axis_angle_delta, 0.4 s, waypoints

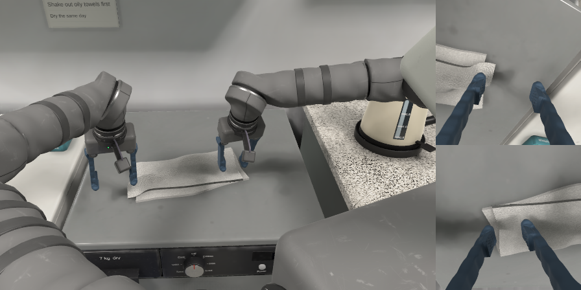R 654 -79 902, 33 -3 -94, 10 99 0, 40. L 681 214 917, 25 5 -97, 10 99 7, 70. Camera -50 261 1497, 76 -32 -57, -39 -92 0

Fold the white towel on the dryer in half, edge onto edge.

right position: -0.2 0.2 -2.6; rotation: 0.35 -0.94 0.04 0.6
left position: 0.0 0.0 0.0
